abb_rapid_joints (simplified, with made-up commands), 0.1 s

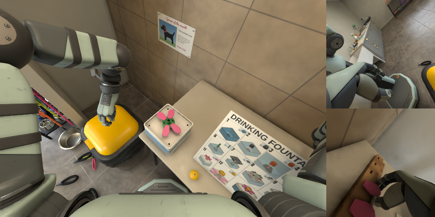R joints 110 44 -30 86 23 -17 87, 210 -655 32, 3 -3 -100, -80 -60 -1, 23, tips 12 21 104, 20 58 105, 5 56 105, -8 34 52. L joints 131 9 33 98 68 -66 134, 388 198 230, 1 0 -100, 96 -28 1, 34, tips 12 -16 105, 20 -63 105, 6 -63 105, -9 -34 55. Torso joints 781. Base. Head 0 57. Camera 125 -3 701, 54 0 -84, 0 -100 0
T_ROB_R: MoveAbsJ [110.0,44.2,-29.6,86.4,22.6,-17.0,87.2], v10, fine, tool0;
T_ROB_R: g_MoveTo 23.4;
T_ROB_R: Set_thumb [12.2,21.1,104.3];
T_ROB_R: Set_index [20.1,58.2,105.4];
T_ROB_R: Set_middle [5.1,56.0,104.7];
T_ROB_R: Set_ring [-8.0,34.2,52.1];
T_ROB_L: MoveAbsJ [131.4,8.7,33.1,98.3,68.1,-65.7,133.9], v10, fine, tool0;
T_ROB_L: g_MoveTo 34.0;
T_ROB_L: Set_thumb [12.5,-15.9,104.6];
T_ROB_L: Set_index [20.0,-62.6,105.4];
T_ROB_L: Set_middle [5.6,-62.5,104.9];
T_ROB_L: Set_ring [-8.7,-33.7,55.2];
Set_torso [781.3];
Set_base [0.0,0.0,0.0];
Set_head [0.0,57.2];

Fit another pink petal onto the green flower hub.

T_ROB_R: MoveAbsJ [113.0,44.8,-30.5,91.3,22.9,-8.9,90.6], v200, fine, tool0;
T_ROB_R: g_MoveTo 8.8;
T_ROB_R: Set_thumb [13.3,32.2,101.6];
T_ROB_R: Set_index [19.0,50.1,103.7];
T_ROB_R: Set_middle [5.0,51.6,103.6];
T_ROB_R: Set_ring [-8.0,34.2,50.9];
T_ROB_L: Set_thumb [12.4,-16.0,104.6];
T_ROB_L: Set_index [20.0,-62.7,105.4];
T_ROB_L: Set_middle [5.6,-61.9,104.9];
T_ROB_L: Set_ring [-8.7,-33.7,55.3];
Set_base [-0.1,0.0,0.0];
Set_head [-0.2,57.1];
